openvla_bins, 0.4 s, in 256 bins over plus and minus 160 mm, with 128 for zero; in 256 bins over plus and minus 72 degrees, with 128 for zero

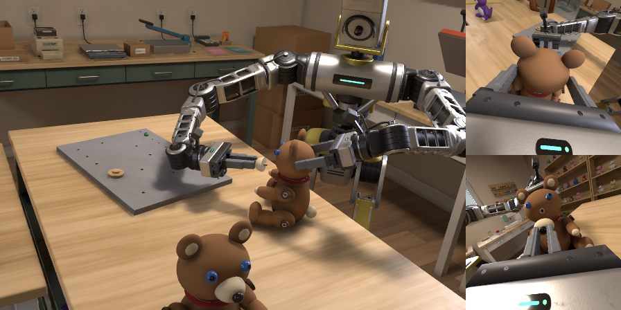R 48 18 1215, 93 8 -35, -34 48 -81, 15. L 177 5 1151, -88 19 45, 37 -35 86, 99. Base. Camera 625, 8 -91 -40

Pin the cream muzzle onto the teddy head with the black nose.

129 128 127 128 128 128 0 128 128 128 128 128 128 208 128 128 128
